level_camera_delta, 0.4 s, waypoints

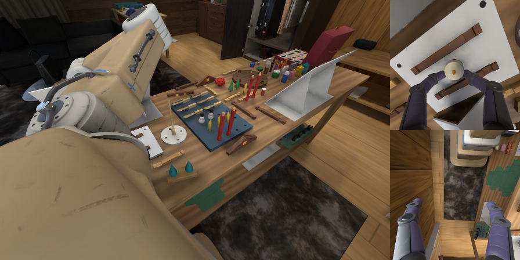R 383 232 -33, 0 100 0, -57 0 82, 126, tips 0 -74 146, 0 74 147. L -289 490 397, -1 100 6, 100 1 4, 31, tips 0 23 146, 0 -25 147. Base. Head 55 45. Camera 536, 0 71 70, 100 0 0

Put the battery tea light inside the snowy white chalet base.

R500500500 L501508496507500501485t500496499i500506499 B500500500
